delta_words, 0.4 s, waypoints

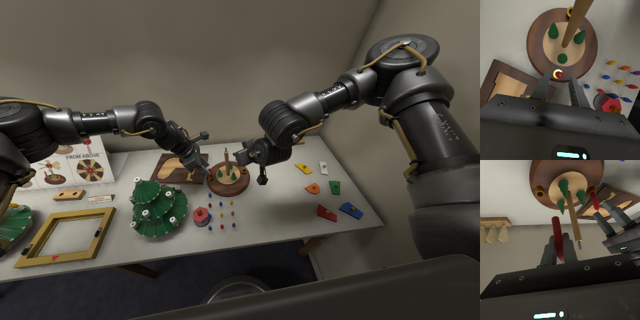R 5 427 417, -36 71 61, -86 0 -51, 13. L -137 508 418, 40 91 11, 25 1 -97, 37. Base. Camera 607, 0 74 68, 100 0 0

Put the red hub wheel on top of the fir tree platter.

R right 8 down 77 near 5 cw 1 close 12 L left 14 up 55 near 55 cw 11 tipleft 8 open 33 B500500500
